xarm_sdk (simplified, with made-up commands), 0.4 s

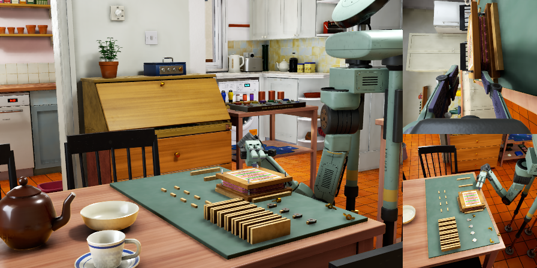R 527 33 824, 11 99 -9, 0 -9 -100, 46. Base. Camera 946 1600 1199, -14 -98 -16, -99 15 -2
arm.set_servo_cartesian([526.6, 32.9, 824.3, -95.2, -0.5, -6.3])
arm.set_gripper_position(325)
base.move(0.0, 0.0, 0.0)

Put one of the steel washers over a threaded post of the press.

arm.set_servo_cartesian([524.4, 14.0, 823.9, -95.2, -0.5, -6.3])
base.move(0.1, 0.0, 0.0)
